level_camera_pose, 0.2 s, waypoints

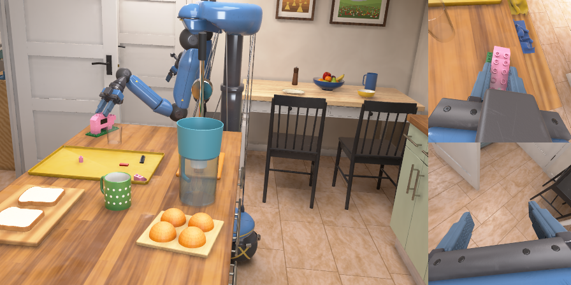R -253 499 2871, -36 67 64, 62 -34 71, 94. L -485 508 1881, -32 67 -67, -90 0 43, 30. Base. Camera 599, 1 32 95, 100 -5 0
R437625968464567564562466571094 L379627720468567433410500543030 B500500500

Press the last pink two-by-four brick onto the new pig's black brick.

R437625968464568564561466571094 L379631720469568434410500543001
